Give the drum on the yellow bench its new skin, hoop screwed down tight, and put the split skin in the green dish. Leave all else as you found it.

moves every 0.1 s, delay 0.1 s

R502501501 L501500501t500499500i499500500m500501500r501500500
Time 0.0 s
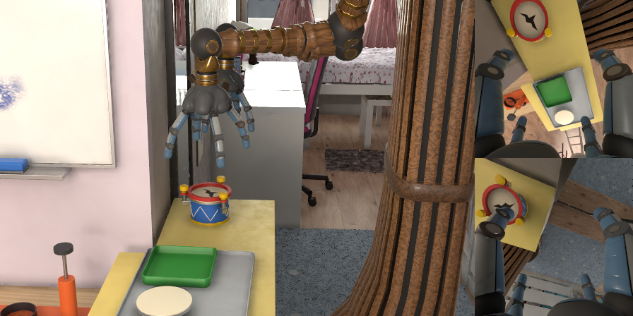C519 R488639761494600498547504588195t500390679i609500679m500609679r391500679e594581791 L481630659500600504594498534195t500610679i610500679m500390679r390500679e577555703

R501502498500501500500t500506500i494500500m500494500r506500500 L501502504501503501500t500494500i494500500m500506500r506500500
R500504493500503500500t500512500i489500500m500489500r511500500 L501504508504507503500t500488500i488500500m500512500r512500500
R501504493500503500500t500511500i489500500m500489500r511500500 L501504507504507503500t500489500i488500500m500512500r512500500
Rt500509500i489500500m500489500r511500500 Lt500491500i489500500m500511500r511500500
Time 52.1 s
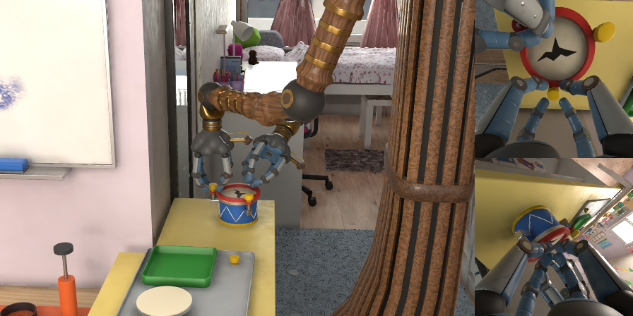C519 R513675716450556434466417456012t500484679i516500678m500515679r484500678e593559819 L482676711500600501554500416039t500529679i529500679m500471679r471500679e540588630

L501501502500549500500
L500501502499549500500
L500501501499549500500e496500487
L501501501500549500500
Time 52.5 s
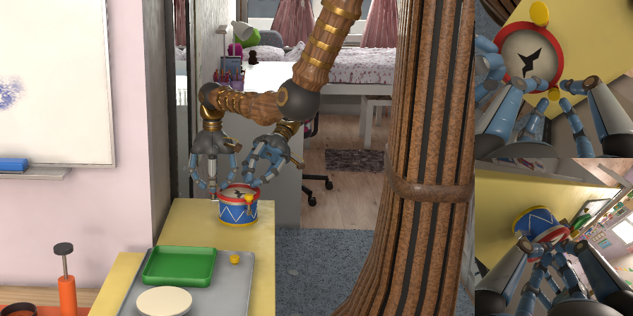C519 R513675716450556434466417456012t500484679i516500678m500515679r484500678e593559819 L482676711500600500481500402039t500530679i529500679m500471679r471500679e536587629

L501501501500550500500
Rt500495503 L501501502500552500500
L500501502500552500500
L500501501500552500500t500496500i496500500m500503500r504500500e490496483
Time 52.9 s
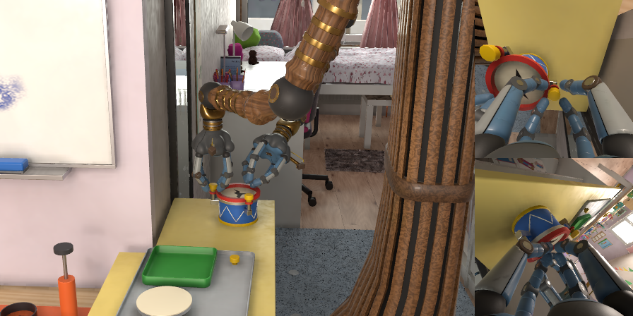C519 R513675716450556434466417456011t500484679i516500678m500515679r484500678e593559819 L482676711500600500418500443039t500530679i529500679m500471679r471500679e532585626

L501501501500553500500t500491500i491500500m500509500r509500500
L500501501500546499500t500497498i496500498m500504498r504500498
L500502501500526499500t500499500i499500500m500501500r501500500
L500502501500508500500t500496500i496500500m500503500r504500500
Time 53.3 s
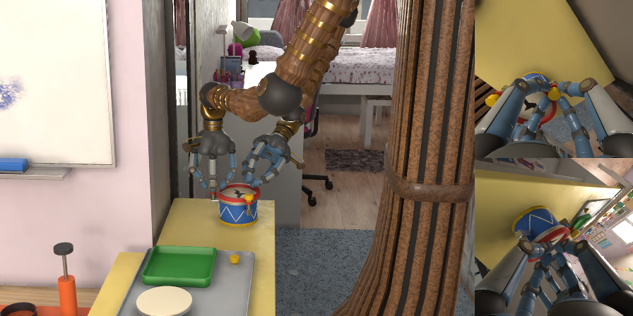C519 R513675716450556434466417456011t500485679i516500678m500515679r484500678e593559819 L482676711500600500401500511028t500524678i523500678m500477678r477500678e525582624

Lt500497501i497500501m500502501r503500501
Rt500495502 Lt500496500i495500500m500504500r505500500
L500501501499493500500t500497499i496500498m500504498r505500498
L500501501499472500500t500490495i486500492m500513493r514500492
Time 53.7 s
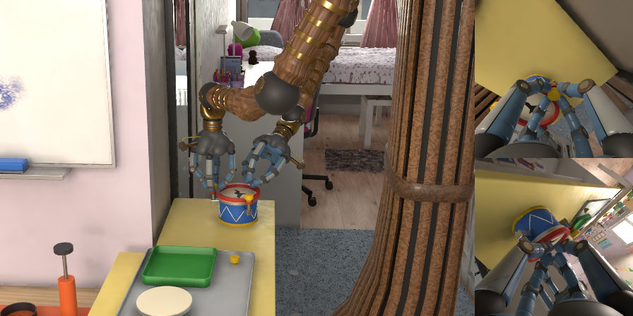C519 R513675716450556434466417456011t500485679i516500678m500515679r484500678e593559819 L482676711500600500401500513024t500522679i521500679m500478679r478500679e525582624

L501501501500454500500t500484491i478500486m500522487r523500486
L501501502500447500500t500484490i476499485m500523486r524501485
L500500502500447500500
L500501501500448500500
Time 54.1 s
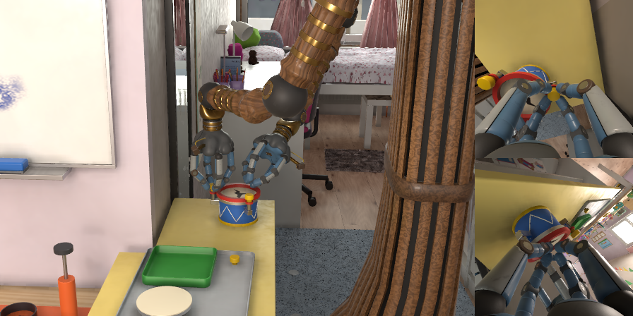C519 R513675716450556434466417456011t500485679i516500678m500515679r484500678e593559819 L482676711501600500415501447020t500519678i520501678m500480677r480499678e533585627

L500501501500448501500m499522486r523502486
L500500501499449501500
L500500501499450500500
L500501502500451500500
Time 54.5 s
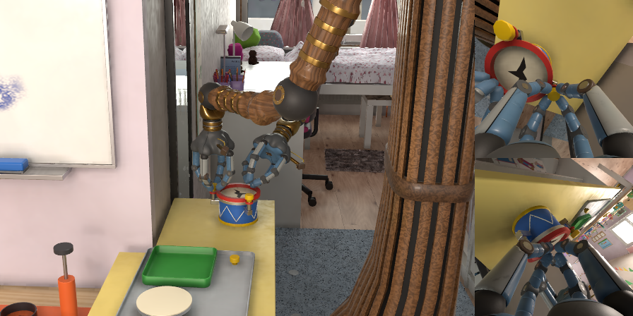C519 R513675716450556434466417456011t500485679i516500678m500515679r484500678e593559819 L482676711501600500477500403020t500519678i520501678m500480677r480499678e538587629

L500501502500451500500
L501500501500450500500
Rt500494502 L501500501500450500500e513506495
L501500502500451500500
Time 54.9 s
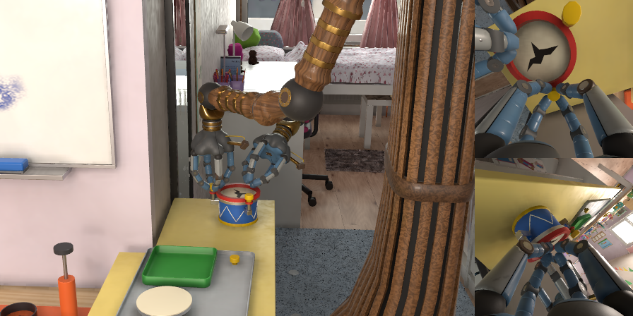C519 R513675716450556434466417456011t500485679i516500678m500515679r484500678e593559819 L482676711501600501551500414020t500520678i520501678m500480677r480499678e541588631

L500501501499451500500i477498486m498522487r523503486
L500501501499451500500
L500500502500451500500
Rt500495503 L501500502500452501500
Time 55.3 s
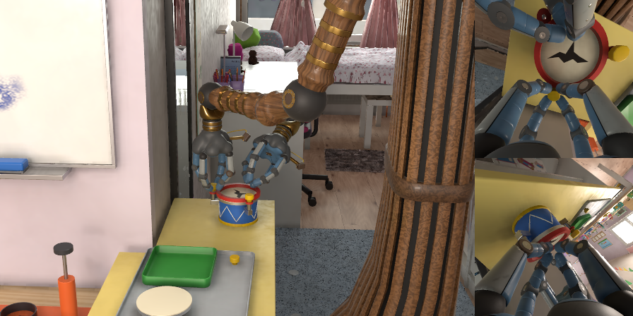C519 R513675716450556434466417456012t500484678i516500678m500515679r484500678e593559819 L482676711501600500596499472020t500520678i519501678m500480677r480500678e543589633

L501500501500453501500
L501500501500453500500
L501501502500452500500
L500501502500452500500
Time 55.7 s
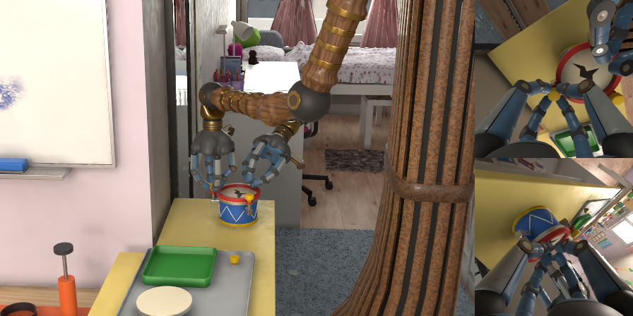C519 R513675716450556434466417456012t500484679i516500678m500515679r484500678e593559819 L482676711500600500590500543020t500520678i519501678m500481677r480500678e546589634

L501500501500453500500
L501500501500453500500
L501500502500453501500
L501500502500453501500
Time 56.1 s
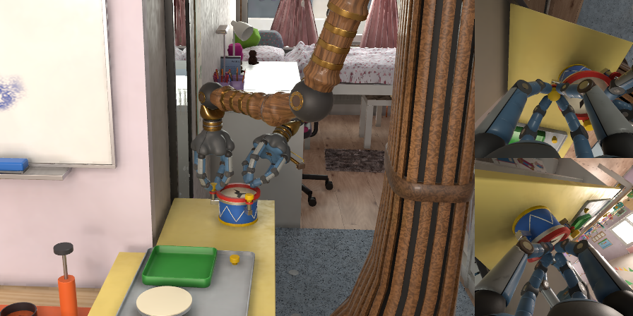C519 R513675716450556434466417456011t500484679i516500678m500515679r484500678e593559819 L482676711500600501539500592020t500520678i519501678m500481677r480500678e548589635

L501500501500453500500t500486492i479498488m498519489r521503488
L501501501500468500500t500493497i490499495m499509496r510501495
L500502501500489500500t500501500i501500500m501500500r500499500
L501501502499514500500t500501500m500499500r499500500
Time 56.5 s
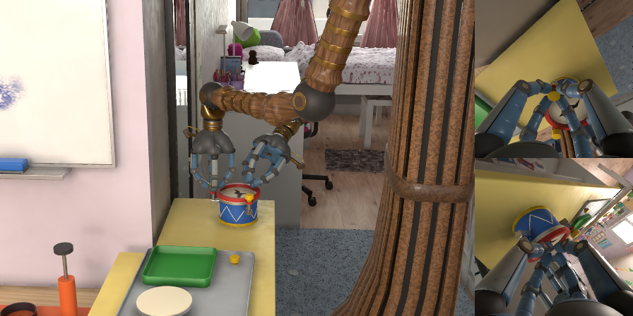C519 R513675716450556434466417456011t500484679i516500678m500515679r484500678e593559819 L482676711499600500485499599021t500520678i520500678m500480678r480500678e549590636

L501501501499535500500t500502500i501500500m500499500r499500500e501502490
L501501501500545500500t500502499i501500499m500498499r498500499
Rt500495502 L501501501500548500500t500503499i503500499m500497499r496500499
L501501502500548500500t500506500i508500500m500493500r493500500
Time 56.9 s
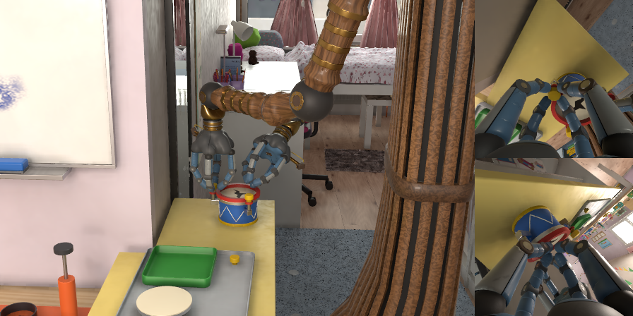C519 R513675716450556434466417456011t500484679i516500678m500515679r484500678e593559819 L482676711499600500536500593026t500523678i522500678m500478677r477500678e547589634

L501501502500547500500i509500501m500494501
L500501501500547500500t500504501i506500501m500495502
L500501501500547499500i502500501r498500501
L500501502500547499500
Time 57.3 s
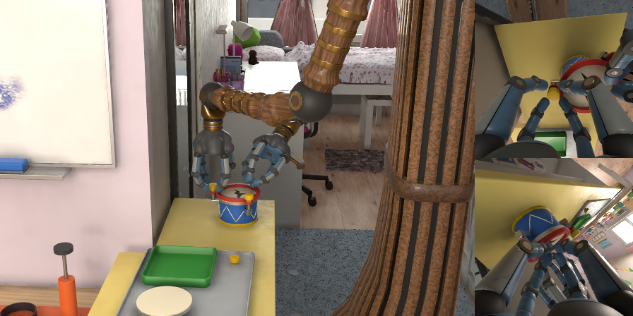C519 R513675716450556434466417456011t500484679i516500678m500515679r484500678e593559819 L482676711499600501589500545038t500529678i530500678m500472678r471500678e546589633

L501501502500548500500
L501501501500548500500
Rt500495503 L501501501500549500500e500502489
L501501501500549500500
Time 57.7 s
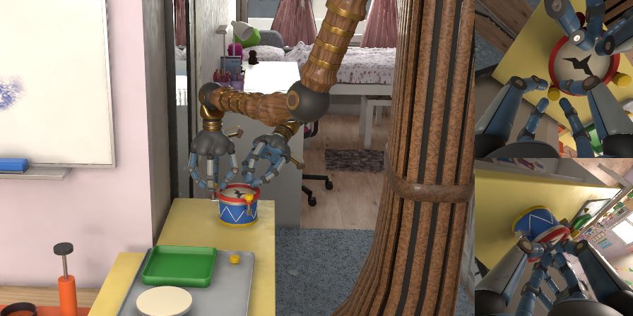C519 R513675716450556434466417456011t500484678i516500678m500515679r484500678e593559819 L482676711500600501597500474039t500529679i530500679m500471679r470500679e543589632

L500501501499549500500
L500501502499549500500
L501501502500549500500
L501501502500549500500
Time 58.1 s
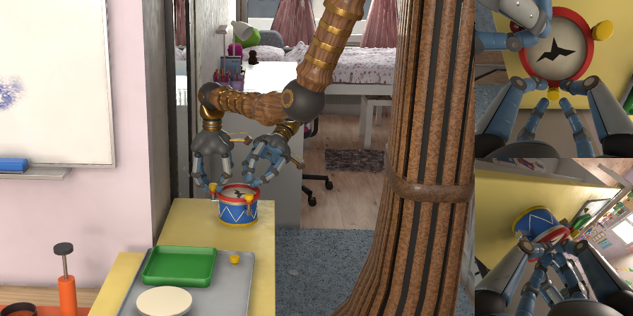C519 R513675716450556434466417456011t500485679i516500678m500515679r484500678e593559819 L482676711500600500552500415039t500529679i530500679m500471679r470500679e541588631

L500501501500549500500
L501501501500549500500e497500487
Rt500495502 L501501501500549500500
L500501501500550500500
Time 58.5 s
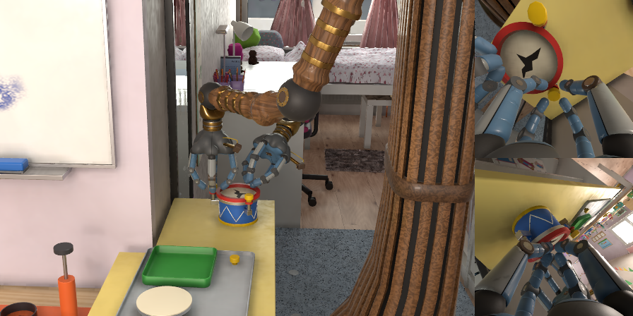C519 R513675716450556434466417456011t500485679i516500678m500515679r484500678e593559819 L482676711500600500480500402039t500529679i530500679m500471679r470500679e537587628

L501501502500551500500
L500501502499551500500
L500501502499552500500
L500501501500552500500
